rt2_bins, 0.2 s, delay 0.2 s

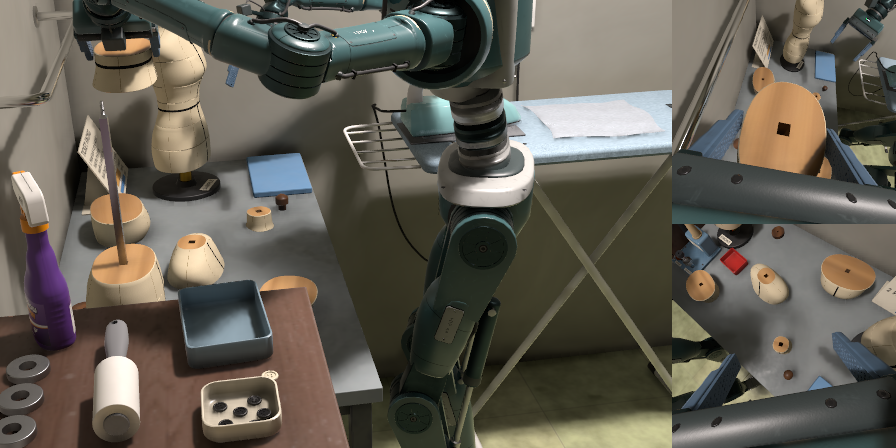R 468 -187 302, 20 54 -82, 94 -34 0, 110. L 539 303 503, 22 -70 -68, -95 -30 0, 94. Base. Camera -73 1674 872, 18 -89 -42, -98 -18 -3

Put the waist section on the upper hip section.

0 128 128 128 128 128 128 0 126 161 131 128 128 128 61 128 128 128
